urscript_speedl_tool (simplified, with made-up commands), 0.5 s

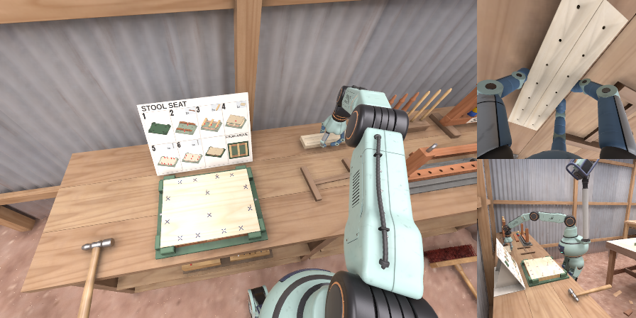R 415 744 638, 0 100 0, 17 0 -99, 57, tips 0 -54 147, 19 20 143, -19 20 143. Base. Head -10 54. Camera 1552, 0 81 58, 100 0 0

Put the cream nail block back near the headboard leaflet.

speedl(in_tool([0.000, 0.000, 0.023, 0.00, 0.00, 0.02]), a=5)
rq_move(179)
set_thumb([0.000, 0.000, 0.000])
set_index([0.000, 0.000, 0.000])
set_middle([0.000, 0.000, 0.000])
set_base([0.000, 0.000, 0.000])
set_head([0.00, 0.00])
